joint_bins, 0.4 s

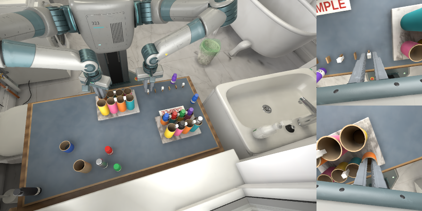R joints 120 30 -116 132 -76 66 -54, 429 -116 64, 0 0 -100, -55 -84 0, 12. L joints 122 32 -120 131 104 -64 87, 439 135 55, 0 0 -100, -5 -100 0, 20. Torso joints 532. Base. Camera 901 -46 778, -42 24 -88, 32 94 11

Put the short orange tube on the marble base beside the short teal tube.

129 129 130 127 131 130 126 34 127 128 127 128 126 129 129 40 128 128 128 128
